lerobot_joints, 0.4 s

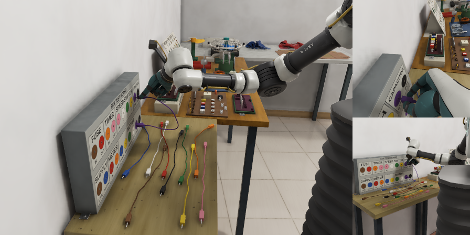R joints 13 43 86 -3 -83 136, 467 -632 174, 65 -25 -72, -52 -84 -17, 1, tips 16 35 124, 16 58 125, 7 44 66, -10 42 59, -22 41 53. Torso joints 396. Base. Camera 752 303 532, -37 -83 -42, -91 41 0
{"j1.pos": 13.2, "j2.pos": 42.8, "j3.pos": 86.0, "j4.pos": -2.5, "j5.pos": -82.9, "j6.pos": 136.3, "grip.pos": 1, "thumb_x.pos": 16.2, "thumb_y.pos": 34.8, "thumb_z.pos": 124.1, "index_x.pos": 16.2, "index_y.pos": 58.1, "index_z.pos": 125.5, "middle_x.pos": 6.8, "middle_y.pos": 44.1, "middle_z.pos": 65.8, "ring_x.pos": -9.7, "ring_y.pos": 41.7, "ring_z.pos": 59.1, "little_x.pos": -21.8, "little_y.pos": 40.5, "little_z.pos": 53.5, "t1.pos": 395.9, "forward.pos": 0.0, "left.pos": 0.0, "turn_left.pos": 0.0}

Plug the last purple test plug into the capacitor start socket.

{"j1.pos": 17.4, "j2.pos": 40.1, "j3.pos": 82.3, "j4.pos": -5.7, "j5.pos": -84.5, "j6.pos": 135.5, "grip.pos": 0, "thumb_x.pos": 17.8, "thumb_y.pos": 48.5, "thumb_z.pos": 119.6, "index_x.pos": 18.4, "index_y.pos": 43.9, "index_z.pos": 119.7, "middle_x.pos": 6.9, "middle_y.pos": 44.6, "middle_z.pos": 64.2, "ring_x.pos": -10.3, "ring_y.pos": 42.8, "ring_z.pos": 56.7, "little_x.pos": -21.8, "little_y.pos": 41.5, "little_z.pos": 52.0, "t1.pos": 395.9, "forward.pos": 0.2, "left.pos": -0.1, "turn_left.pos": 0.0}
